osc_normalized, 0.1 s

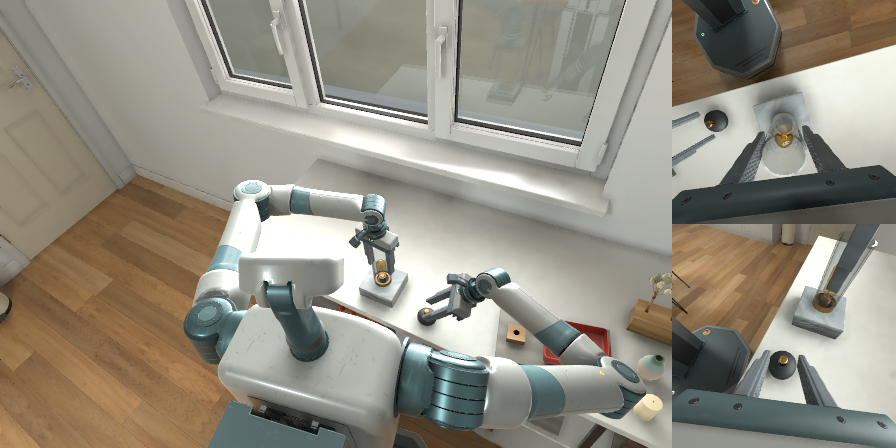R 477 -122 62, 0 65 -76, 100 0 0, 50. L 565 49 129, 0 0 -100, 35 94 0, 67. Camera -223 -262 1260, 60 33 -73, 31 -93 -17

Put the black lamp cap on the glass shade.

[-0.002, 0.006, -0.008, 0.000, 0.000, 0.000, 0.22, 0.000, 0.004, 0.000, 0.000, 0.001, 0.327, -0.05]
